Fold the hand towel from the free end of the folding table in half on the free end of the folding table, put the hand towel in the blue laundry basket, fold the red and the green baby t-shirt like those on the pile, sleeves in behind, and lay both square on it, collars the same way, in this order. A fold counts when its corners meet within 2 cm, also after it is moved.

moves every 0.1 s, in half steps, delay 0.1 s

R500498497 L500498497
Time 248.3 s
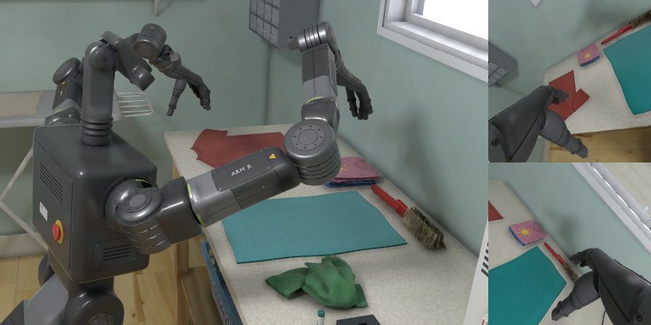C523 R559615587500600500582500557096t515488623i521606624m504606625r487607622l472604602e533604503 L464633645500600500418500443096t515512623i521394624m504394625r487393622l472396602e381620663

B500503495
B501510481
B502520463
B503529448
B504533440
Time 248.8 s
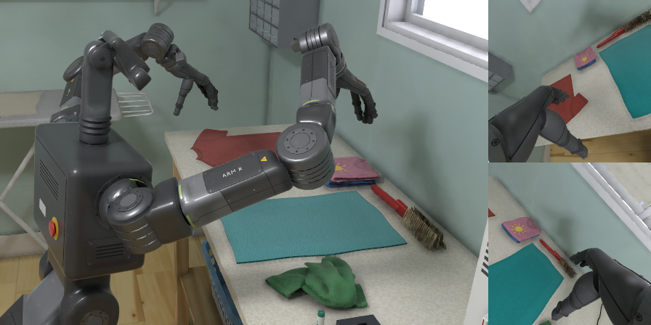C523 R560616579500600500588500548096t515488623i521606624m504606625r487607622l472604602e526604499 L472633646500600500412500452096t515512623i521394624m504394625r487393622l472396602e390620673

B504535438
B503533440
R499498496 B503528449
B502520463
B501510481
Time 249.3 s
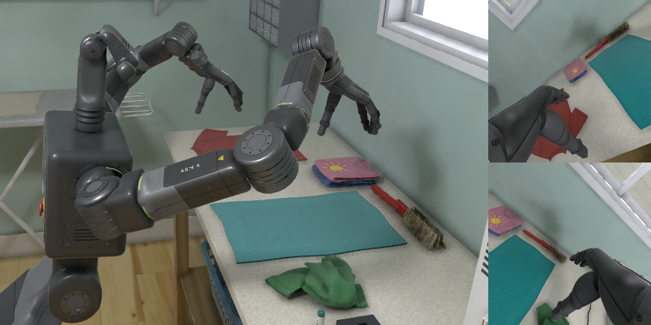C523 R559615566500600500595500530096t515488623i521606624m504606625r487607622l472604602e512604493 L486633649500600499405500469096t515512623i521394624m504394625r487393622l472396602e410620689

hold
hold
hold
hold
hold
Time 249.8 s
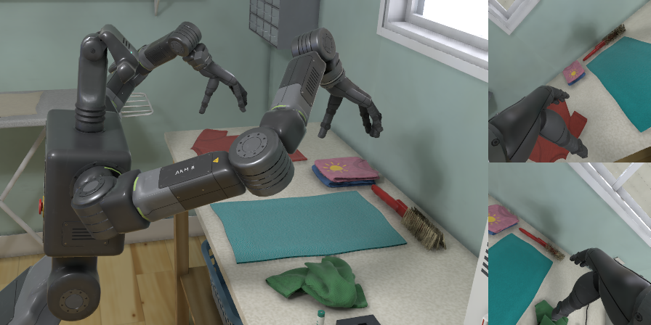C523 R559615563500600500596500529096t515488623i521606624m504606625r487607622l472604602e509604492 L487633647500600500404500471096t515512623i521394624m504394625r487393622l472396602e414620691

hold
hold
hold
R490500485499514496500
R484502473496526493500
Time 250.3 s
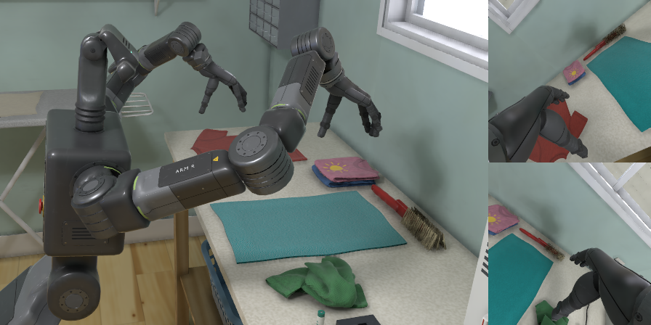C523 R559616563501600499597500525096t515488623i521606624m504606625r487607622l472604602e509604492 L487633648500600500404500471096t515512623i521394624m504394625r487393622l472396602e414620691

R480500469496532490500
R480502469496532490500
R481502470494534492500
R483502469494534492500e489480494
R481502470494532492500e482470490
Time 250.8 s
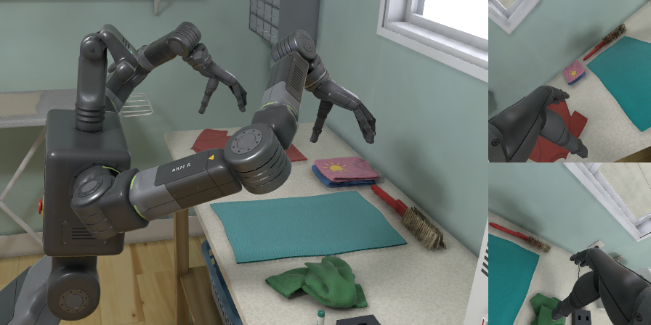C523 R555617555508599494600492496096t515488623i521606624m504606625r487607622l472604602e507601488 L487633648500600500404500471096t515512623i521394624m504394625r487393622l472396602e414620691

R480502469494532492500e479466490
R480502469494532492500e480466497
R480502469494534492500e480468500
R481502470494534492500e479466502
R481502470494532492500e477466503
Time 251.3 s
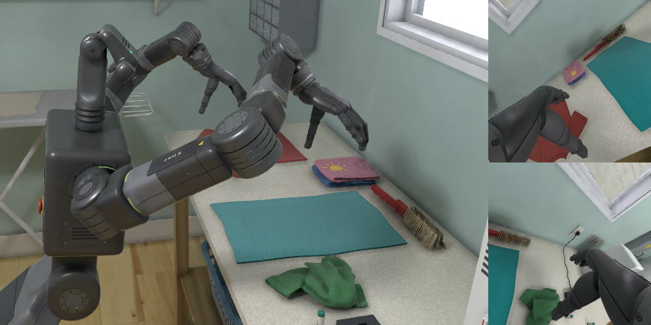C523 R551617548513598487594484470096t515488623i521606624m504606625r487607622l472604602e503594487 L487633648500600500404500471096t515512623i521394624m504394625r487393622l472396602e414620691

R483502469496532490500e477466506
R481504470494532492500e477468509
R481502470494532492500e479470513
R481502470496534493500e479472513
R483502469496534493500e480472514
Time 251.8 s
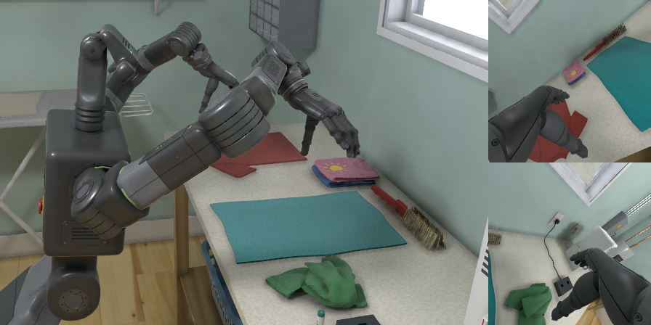C523 R547619541516596478580475446096t515488623i521606624m504606625r487607622l472604602e497585489 L487633648500600500404500471096t515512623i521394624m504394625r487393622l472396602e414620691

R483502469494532492500e475466517
R480502469494532492500e469464520
R481502470494532492500e468466524
R483502469496534490500e469468526
R483502469496534490500e471468527
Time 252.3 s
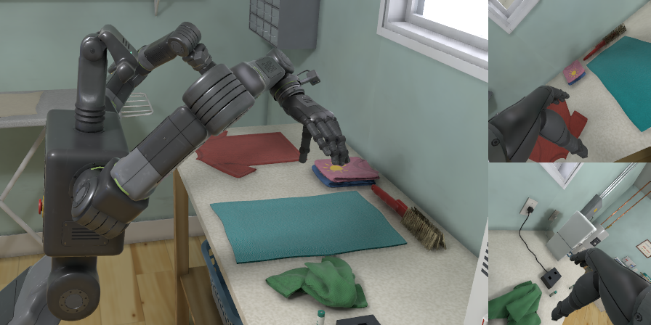C523 R542620532515594469556466425096t515488623i521606624m504606625r487607622l472604602e488576494 L487633648500600500404500471096t515512623i521394624m504394625r487393622l472396602e414620691

R483502469494532492500e473472530
R483502469494532492500e475476531
R483502469494534492500e475480531
R483502472497532492500e476482530
R488500480497520494500e486490520
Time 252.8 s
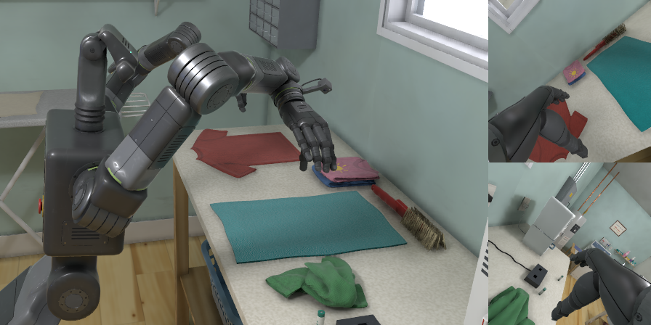C523 R538621524512591461528459414096t515488623i521606624m504606625r487607622l472604602e481569502 L487633648500600500404500471096t515512623i521394624m504394625r487393622l472396602e414620691

hold
hold
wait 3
R497500497
hold
hold
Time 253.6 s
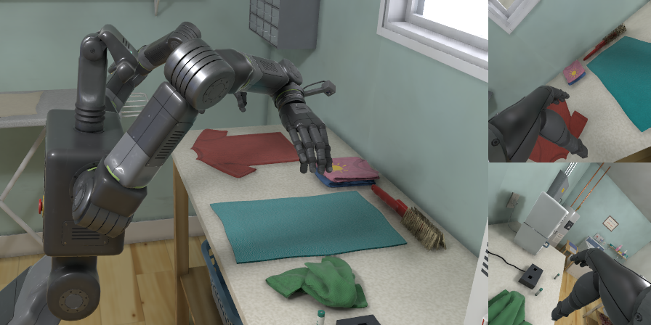C523 R537621524512591459526458413096t515488623i521606624m504606625r487607622l472604602e481569503 L487633648500600500404500471096t515512623i521394624m504394625r487393622l472396602e414620691

R499498496
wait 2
R513510510503486503500 L485502533500492500500
R529520525503474506500 L471506570500484500500
R534526534503466506500 L463508589500480500500
R536524535503466503500 L463510589500480500500
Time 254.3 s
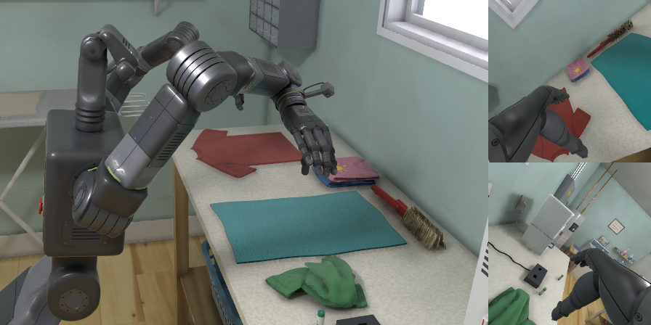C523 R540623526514591462534459415096t515488623i521606624m504606625r487607622l472604602e482570503 L485634655500600500406500466096t515512623i521394624m504394625r487393622l472396602e408623692

R536526532504466504500 L463510587500480500500
R536526529503466506500 L464508585503478500500
R534526528503468506500 L466508584503480500500
R534526531504468504500 L467508585500480500500
R536526532504466504500e530526484 L464508588500480500500
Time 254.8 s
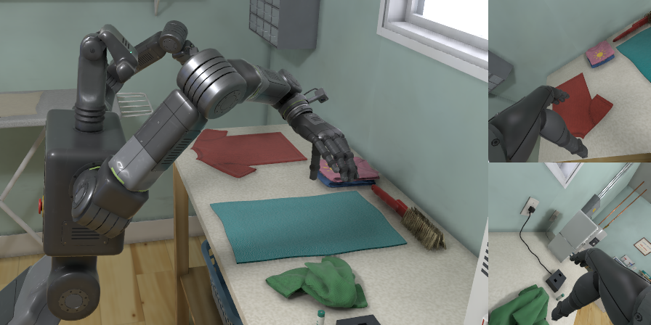C523 R550630535520593469560463429096t515488623i521606624m504606625r487607622l472604602e487574502 L475637678500600500414500450096t515512623i521394624m504394625r487393622l472396602e393630693

R537526531504466504500e532530481 L466508587501480501500
R538526529504466504500e534534480 L466508584501480501500
R537526531504466504500e532536481 L466508584501480499500
R536526532504466504500e530534484 L466510587501478499500
R537526531504468504500e523526488 L464510588503478500500
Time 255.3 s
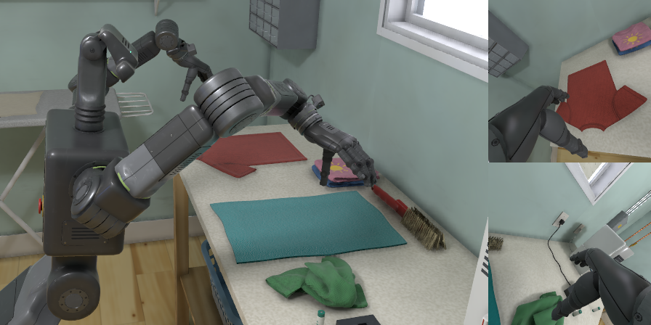C523 R561638546524595479582469451096t515488623i521606624m504606625r487607622l472604602e496583497 L465640703500600499425500433096t515512623i521394624m504394625r487393622l472396602e380635691

R537524531504468504500 L464508588501480501500
R536524529504466504500 L464508585500480500500
R537526531503466506500 L466508587501480499500
R537526531504468504500 L464506585503480500500
R537526531504468504500 L466508587501480501500
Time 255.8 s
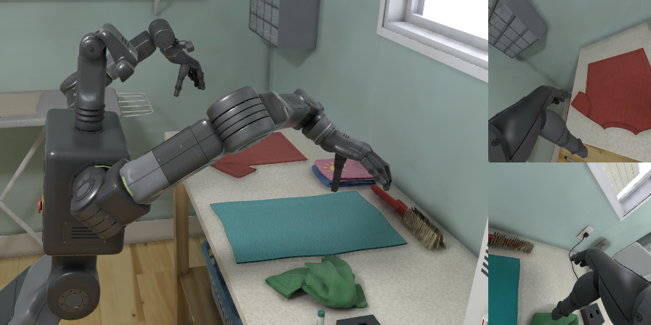C523 R570645555523597488594474477096t515488623i521606624m504606625r487607622l472604602e501590496 L456643727500600500439500421096t515512623i521394624m504394625r487393622l472396602e376636689

R537526531504466504500 L467508585500480500500e504504504
R537526531504466504500 L467508585501478499500e507502504
R537526531504466504500 L466508584503478500500e511500503
R537524531504466504500 L464506585503480500500
R537526531504468507500 L464508585501480501500
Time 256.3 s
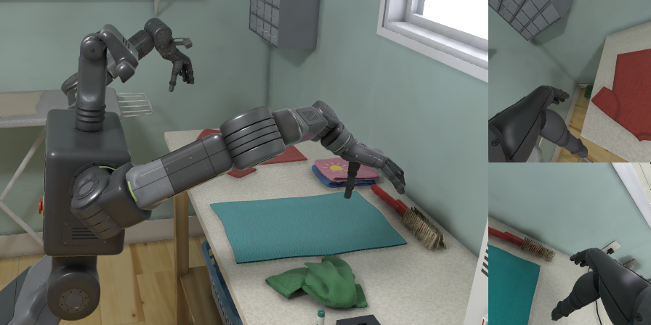C523 R580653565521598498598479506096t515488623i521606624m504606625r487607622l472604602e507598496 L446646750500600500455500411096t515512623i521394624m504394625r487393622l472396602e379636690

R537524531504468507500 L466508587500480500500
R536524529504470504500 L468508581501480499500
R521514518504480501500 L479502550503488500500
R506504506 L490498516
hold
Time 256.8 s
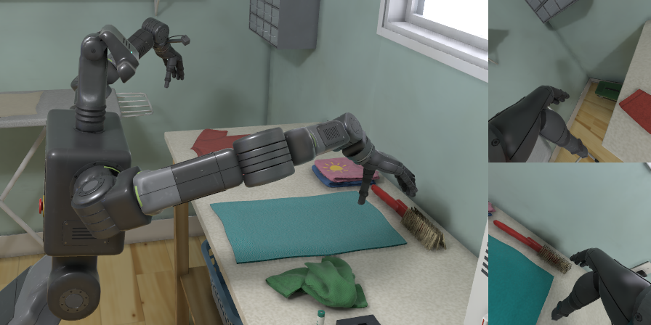C523 R588658572516599505595483527096t515488623i521606624m504606625r487607622l472604602e511606498 L439648768500600499468499405096t515512623i521394624m504394625r487393622l472396602e385634692

hold
hold
hold
hold
L500494494
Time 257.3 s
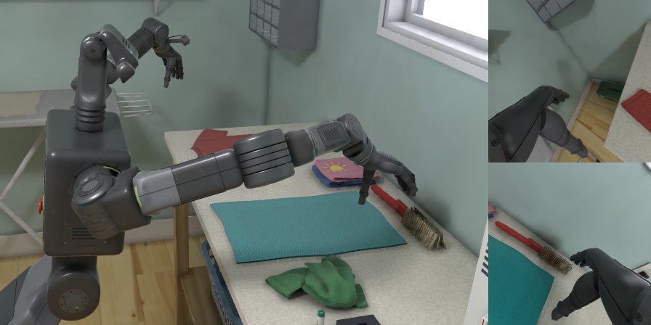C523 R588658572516599505595483528096t515488623i521606624m504606625r487607622l472604602e511606498 L439648768500600500468500405096t515512623i521394624m504394625r487393622l472396602e385634692

L500492494
hold
hold
hold
R501502499499500501500t500505501i500495501m500494500r500495500l500496502 L529498467500506500500t500495501i500505501m500506500r500506500l500504502
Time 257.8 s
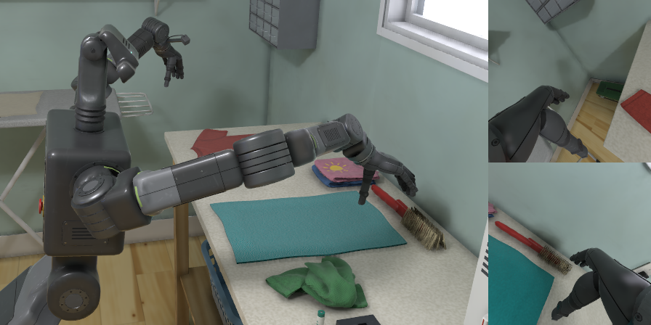C523 R588658572516598505595483528096t515488623i521606624m504606625r487607622l472604602e511606498 L439648768500600500468500405096t515512623i521394624m504394625r487393622l472396602e385634692

R504506499t500511501i500489501m500489500r500489500l500492504 L562500437500512500500t500489501i500511501m500511500r500511500l500508504
R506508500500500503500t500511501i500487501m500488500r500488500l500493504 L577502421500516500500t500488501i500513501m500512500r500512500l500507504
R507508499500500503500t500512500i500488500m500488500r500488500l500495502 L576502423500516500500t500487500i500512500m500512500r500512500l500505502
R506506500t500512500i500489500m500488500r500488500l501494503 L574500424500516500500t500488500i500511500m500512500r500512500l501506503
R504506501499500501500t500512500i500489500m500488500r500488500l501492503 L574500424499516499500t500488500i500511500m500512500r500512500l501508503
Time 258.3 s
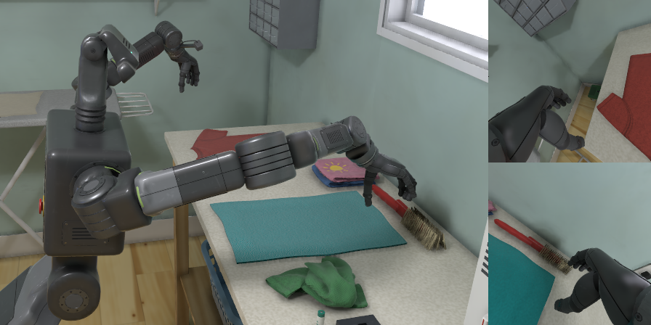C523 R590661572514599505595485528067t515505624i521587626m504588625r488589622l472594607e511608500 L458649751499600501456500410067t515494624i521413626m504412625r488412622l472406607e386634692

R504506501500500503500t500512500i500489500m500488500r500488500l500488502 L576500423499516499500t500488500i500511500m500512500r500512500l500512502
R504508501500500503500t500511500i500489500m500488500r500488500l500486501 L577500421500516500500t500489500i500511500m500512500r500512500l500514501e528492505
R506508500500500503500t500509500i500495500m500495500r500495500l500489500 L576502423500516500500t500492500i500505500m500505500r500505500l500511500e534488505
R506508500t500502500i500496500m500496500r500496500l500496500 L576500423500518500500t500498500i500504500m500504500r500504500l500504500
R506510500500500503500t500502500l500497500 L576502423499518499500t500502500i500501500m500501500l500503500
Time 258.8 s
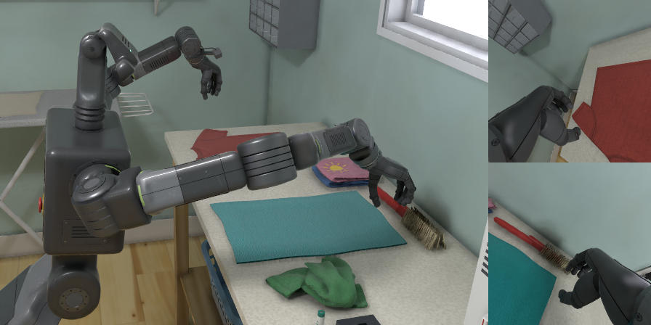C523 R591663573512599504595488528039t515520625i521574626m504574625r488575622l473577609e512610503 L478650731500600501443500418039t515480625i521426626m504426625r488425622l473423609e394632693

R506508500t500505499i500495499m500497499 L574502424499516499500t500495499i500505499m500503499
R506506500499500501500t500501500i500499500m500499500l500499500 L574502424500516500500t500498500i500501500m500501500l500501500
R506506500499500501500i500501500l500499500 L574500424500516500500t500495500i500503500m500502500l500501500e552482501
R504508501500500503500t500499500 L576500423500516500500t500501500i500499500m500500501e557480497
R506508500500500503500 L574498424501516499500i500499500e558480495
